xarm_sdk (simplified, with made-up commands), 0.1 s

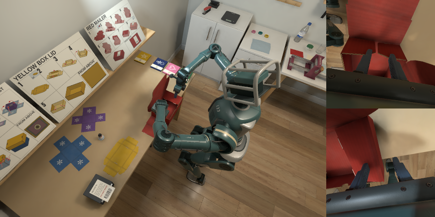R 422 -112 882, 5 3 -100, 2 -100 -3, 55. L 450 117 873, 13 -21 -97, 99 1 13, 40. Base. Camera 168 716 1957, 22 -51 -83, -88 -48 6
right.set_servo_cartesian([422.5, -112.4, 882.4, -178.5, -3.0, 1.0])
right.set_gripper_position(427)
left.set_servo_cartesian([449.6, 116.9, 872.9, 172.4, 12.3, 88.9])
left.set_gripper_position(306)
base.move(0.0, 0.0, 0.0)

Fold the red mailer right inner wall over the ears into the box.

right.set_servo_cartesian([443.3, -107.9, 857.2, -180.6, -13.1, 0.7])
right.set_gripper_position(433)
left.set_servo_cartesian([449.1, 118.3, 858.6, 173.0, 11.7, 89.1])
left.set_gripper_position(302)
base.move(0.1, 0.0, 0.0)
